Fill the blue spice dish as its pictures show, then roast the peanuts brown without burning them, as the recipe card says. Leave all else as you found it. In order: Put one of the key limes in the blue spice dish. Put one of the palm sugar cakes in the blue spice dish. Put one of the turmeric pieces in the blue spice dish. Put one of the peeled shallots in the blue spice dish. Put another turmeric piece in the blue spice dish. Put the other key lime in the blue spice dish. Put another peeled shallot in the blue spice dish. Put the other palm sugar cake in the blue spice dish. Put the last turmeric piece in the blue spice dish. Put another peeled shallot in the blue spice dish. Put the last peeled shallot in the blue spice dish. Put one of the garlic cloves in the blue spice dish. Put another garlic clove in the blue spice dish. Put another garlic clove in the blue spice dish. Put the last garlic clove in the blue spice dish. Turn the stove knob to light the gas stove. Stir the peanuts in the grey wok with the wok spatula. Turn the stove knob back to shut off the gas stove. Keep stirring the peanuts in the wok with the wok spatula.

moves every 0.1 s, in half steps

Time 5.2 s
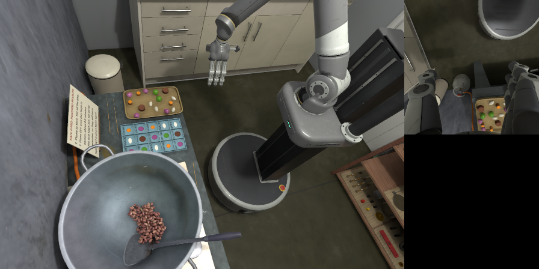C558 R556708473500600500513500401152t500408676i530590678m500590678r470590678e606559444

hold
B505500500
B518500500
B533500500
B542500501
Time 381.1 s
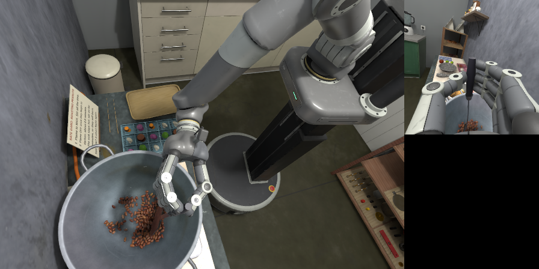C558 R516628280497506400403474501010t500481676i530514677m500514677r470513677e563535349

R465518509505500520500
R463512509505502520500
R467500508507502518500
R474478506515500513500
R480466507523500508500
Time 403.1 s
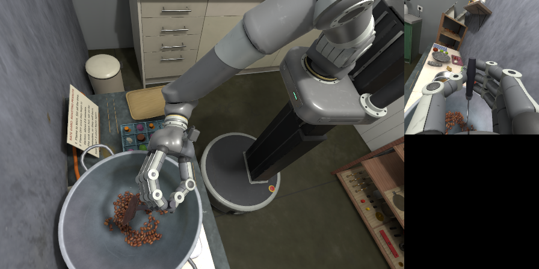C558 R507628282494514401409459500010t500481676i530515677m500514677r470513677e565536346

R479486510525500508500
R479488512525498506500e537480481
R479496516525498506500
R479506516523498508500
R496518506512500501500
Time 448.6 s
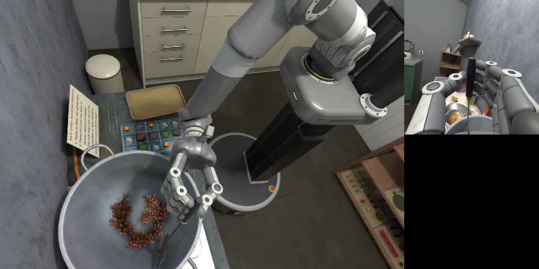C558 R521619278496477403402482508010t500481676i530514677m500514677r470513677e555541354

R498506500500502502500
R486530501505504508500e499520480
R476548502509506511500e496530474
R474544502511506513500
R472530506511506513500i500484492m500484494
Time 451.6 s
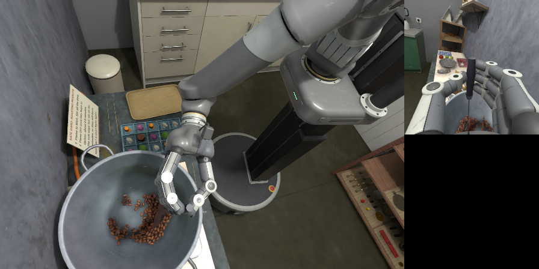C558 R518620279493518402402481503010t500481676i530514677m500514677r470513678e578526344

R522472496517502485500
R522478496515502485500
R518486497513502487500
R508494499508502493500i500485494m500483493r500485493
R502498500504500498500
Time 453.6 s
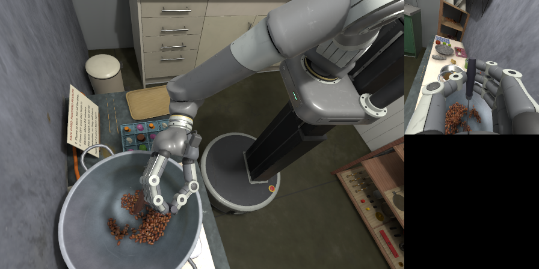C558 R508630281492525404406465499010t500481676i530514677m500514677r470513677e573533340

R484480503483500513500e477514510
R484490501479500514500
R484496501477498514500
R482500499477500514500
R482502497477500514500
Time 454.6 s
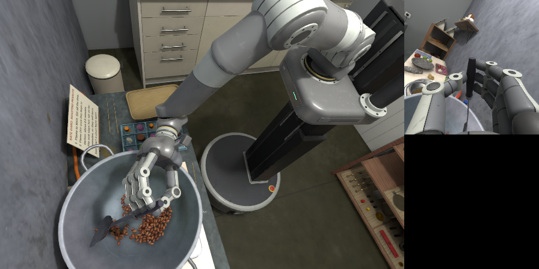C558 R500631280490486401416448516010t500481676i530515677m500514677r470513677e552552349

R536514501503496484500e507496491
R534502500505496484500e512482495
R530494500505496484500e516476497
R532490500505496484500e518474497
R534486498505496484500e520470497
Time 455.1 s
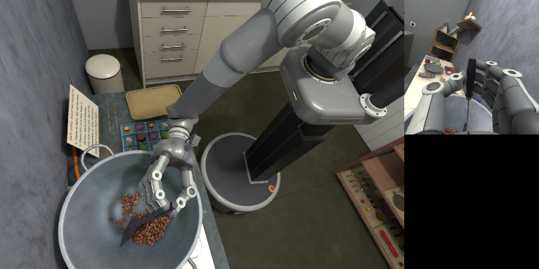C558 R510632280491491401408461511010t500481676i530515677m500514677r470513677e556547347

R530480498505496484500e522466498
R526462498505498484500e530454502
R524446496505498486500e538444505
R526450496505498486500e540446505
R526464496507498483500
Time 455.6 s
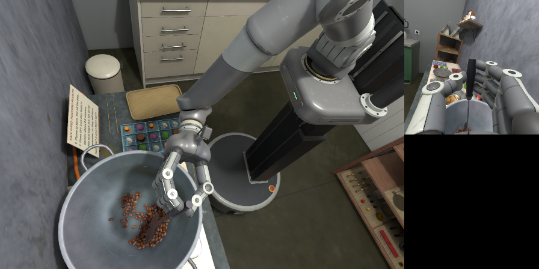C558 R517622279492498400403475508010t500481676i530514677m500514677r470513677e565534348

R526468494507498483500
R525468492507498483500
R526478494507498483500
R522490496505500486500
R514496497503500492500
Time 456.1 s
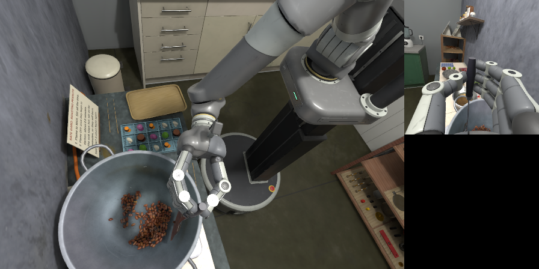C558 R524615278493505400401491506010t500481676i530514677m500514677r470513677e574524350

hold
hold
R498500500
hold
hold
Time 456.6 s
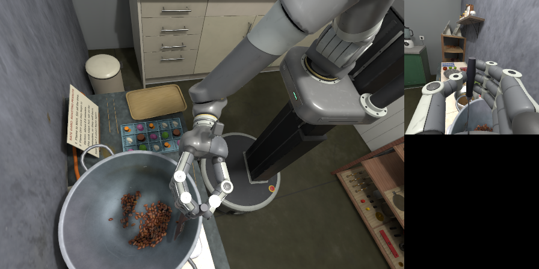C558 R525615277494506400400492506010t500481676i530514677m500514677r470513677e574524350

R488526505500498506500
R475554510501496514500e461550481
R467554510501498518500e462552479
R467540508503498518500e475538486
R471528510503500518500e481530489
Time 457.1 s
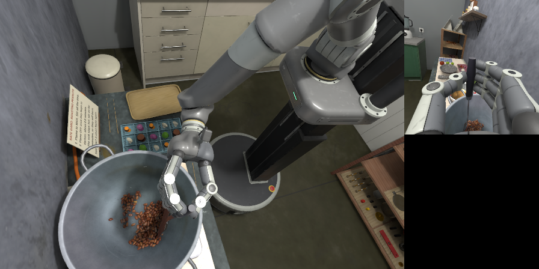C558 R518626279495507400402480503010t500481676i530515677m500514677r470513677e567533346

R469524510503502518500
R466520506505502518500
R466516506505500518500
R471502508505500518500
R471492508507502516500m500483492r500487494
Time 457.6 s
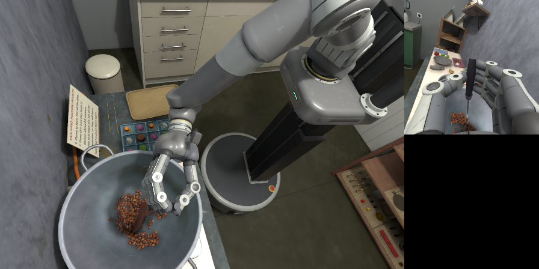C558 R510631281494510401407464502010t500481676i530515677m500514677r470513677e564539344

R476480506515500511500
R482474507521500509500e539472485
R483478509523500508500e541474481
R479490512525500506500e533482484
R477502514525498506500e523492484
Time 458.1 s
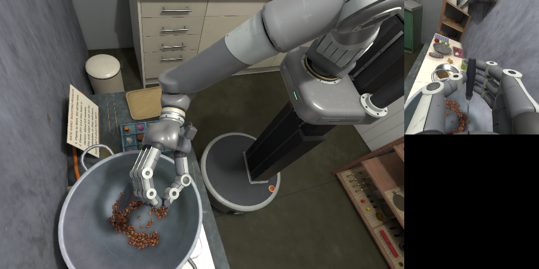C558 R503626284493527404410457494009t500481676i530515677m500514677r470513677e572533341

R483514513521498507500e515504483
R504524502508502497500
R525526488495504488500
R533516486489504487500
R533502488487504487500
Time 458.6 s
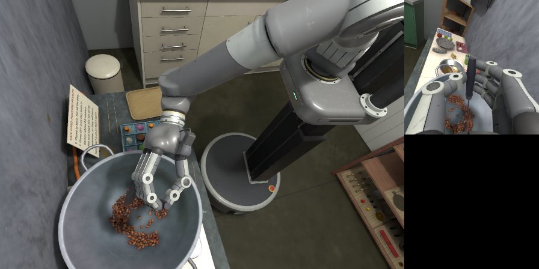C558 R506632283494531405408461493009t500481676i530515677m500514677r470513677e573534339

R535492487489504485500
R535488489489502483500
R529478492487502485500e501490512
R524468494483502489500e499488514
R522462494479500493500
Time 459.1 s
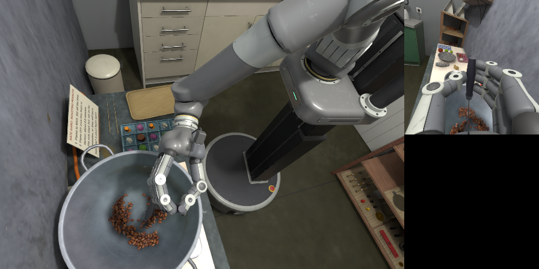C558 R514627280494519402403474501009t500481676i530514677m500514677r470513677e573531343

R518466497478500496500
R516476497474500496500
R518482497472498496500
R518484497472498496500
R520484497471498494500e461526521
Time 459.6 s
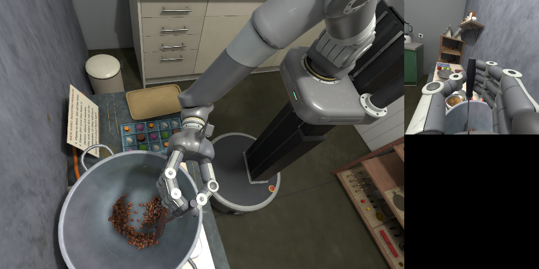C558 R519619279495495400402479506009t500481676i530514677m500514677r470513677e565533350

R518490497473498494500e461532517
R516496495476496496500e463534517
R510498497486498499500
hold
hold
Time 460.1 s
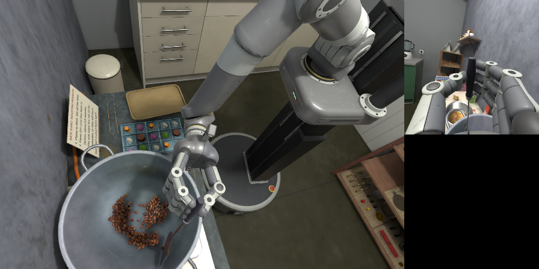C558 R522617278496479402402484508009t500481676i530514677m500514677r470513677e558539353

hold
R498500500498500500500
hold
hold
hold
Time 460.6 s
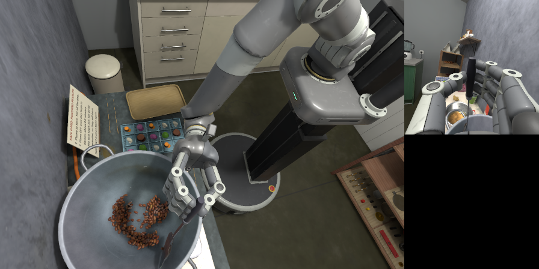C558 R522617278496479402402483508009t500481676i530514677m500514677r470513677e558539353

hold
hold
R524516496505502514500
R547534491510504527500
R557544488510504531500
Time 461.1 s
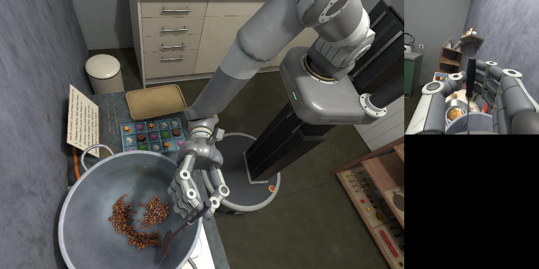C558 R528621277496482402404473509009t500481676i530514677m500514677r470513677e560539350

R553546488510504533500e521514454
R549550490512506533500e524518450
R549552488512506533500e525522452
R545556489510504531500e521530454
R541558489510504531500r500487495
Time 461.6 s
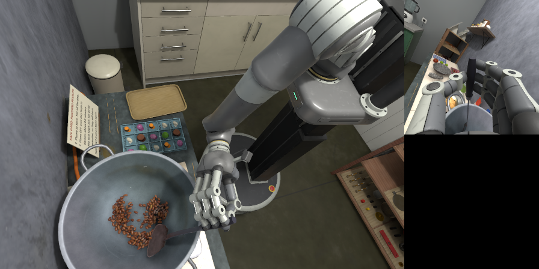C558 R541636274496491400418444508009t500481676i530515677m500514677r470513677e565545337

R539564491512504533500
R537566491512506533500
R531568492510506533500e521548454
R527572492512504531500e523554454
R522576492512504531500e521558458
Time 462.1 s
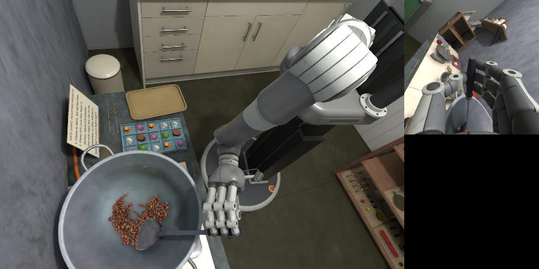C558 R551655271493501400439421504009t500481676i530515677m500514677r470513677e570558325

R518578493512506533500e519562463
R514580495512506533500e521566464
R508576495510506529500e524564466
R504546498507504518500e515540481
R502514500
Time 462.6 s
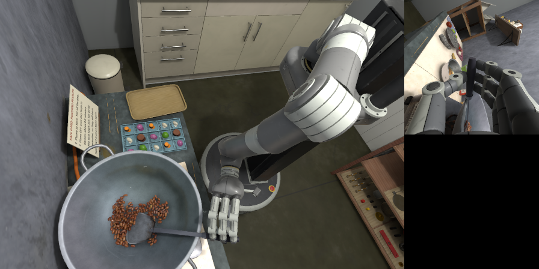C558 R554675270487507401463407499009t500481676i530514677m500514677r470513677e575574316

hold
hold
hold
Rt500519492i500490496m500488495r500491497
Rt500505498i500498499m500497499r500498499
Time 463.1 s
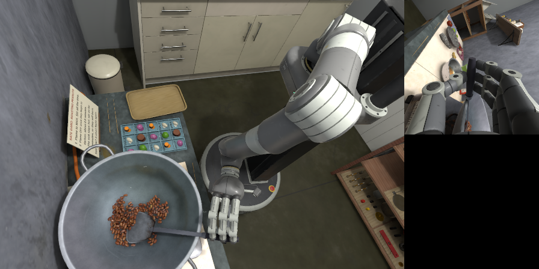C558 R554675270487507401462407498010t500481676i530515677m500514677r470513677e575574316

Rt500499500i500501500m500501500r500501500
Rt500498500i500502500m500502500r500502500
Rt500497500i500503500m500503500r500503500
Rt500495500i500505500m500505500r500507500
Rt500485499i500514500m500514500r500515500
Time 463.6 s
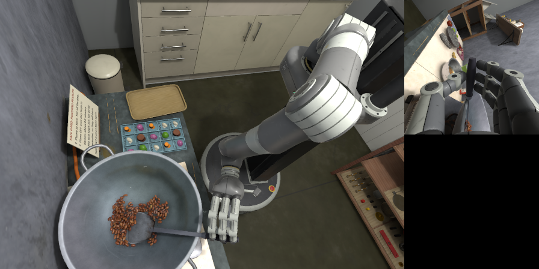C558 R554675270487507401463407498018t500477676i530518677m500518677r470517678e575574316

Rt500480500i500521501m500522501r500522501
Rt500479500i500523501m500524501r500524501
Rr500517500
Ri500509500m500509500
hold
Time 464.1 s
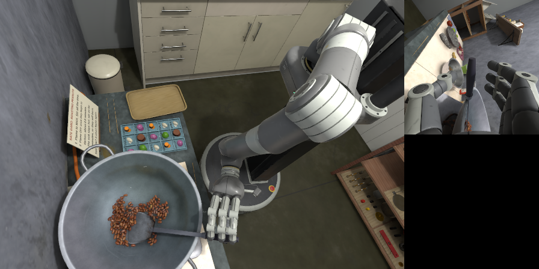C558 R554675270487507401463407498066t500454676i530544678m500544678r470544678e575574316

hold
hold
hold
hold
hold
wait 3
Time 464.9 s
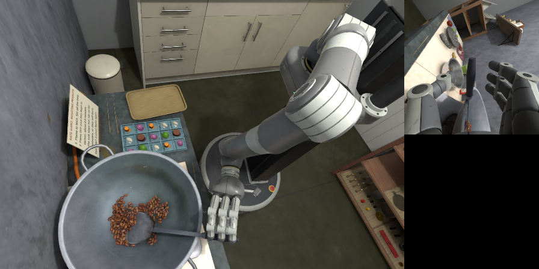C558 R554675270487507401463407498069t500453676i530545678m500545678r470546678e575574316

R501500508
R502498532
R508494556
R521486573498498500500e462498529
R538478577498496500500e460494533
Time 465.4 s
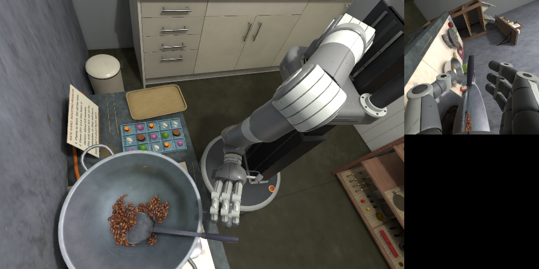C558 R557673283487507401463407498069t500453676i530545678m500545678r470546678e569574321

R553470568e464486533
R558466556
R551468544498496500500
R541474535
R530482524e472494530
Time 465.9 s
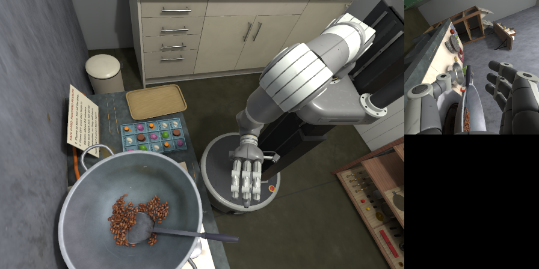C558 R571665297489507401463407498069t500453676i530545678m500545678r470546678e562570328

R519488517e472496530
R509494509
hold
hold
hold
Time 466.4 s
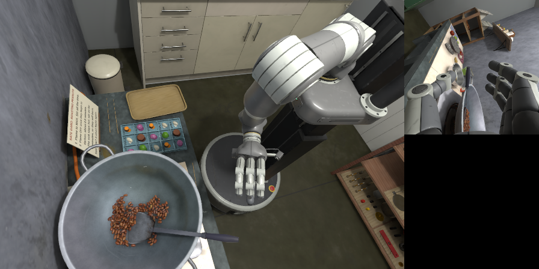C558 R573664298489507401463407498069t500453676i530545678m500545678r470546678e558569332

hold
hold
hold
hold
hold
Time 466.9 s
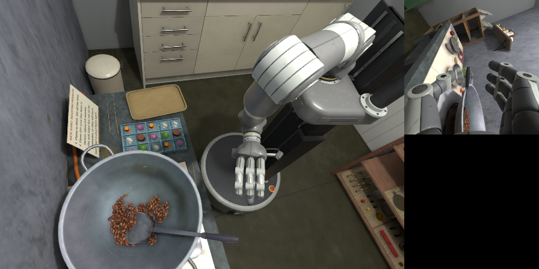C558 R573664298489506401463407498069t500453676i530545678m500545678r470546678e558569332

hold
hold
hold
hold
hold
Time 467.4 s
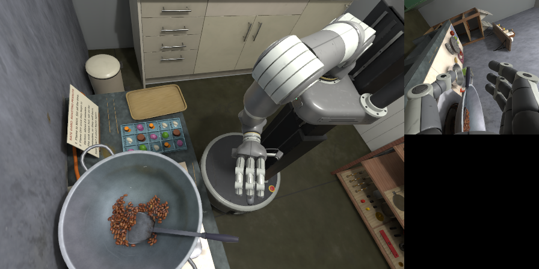C558 R573664298489506401463407498069t500453676i530545678m500545678r470546678e558569332

done
